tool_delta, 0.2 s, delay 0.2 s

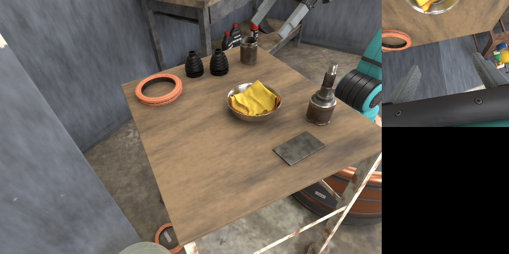R 150 247 572, -67 67 -32, 43 0 -90, 85. Camera 1297, -9 69 72, 99 13 0

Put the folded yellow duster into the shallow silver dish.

done
